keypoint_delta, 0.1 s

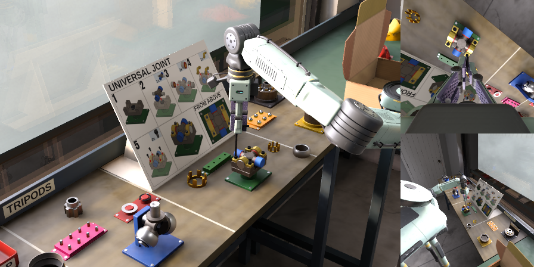R 103 702 1296, 0 100 0, -10 0 -99, 4. Base. Camera 876, 0 49 87, 100 0 0

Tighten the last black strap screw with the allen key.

R500500501491500496510500508
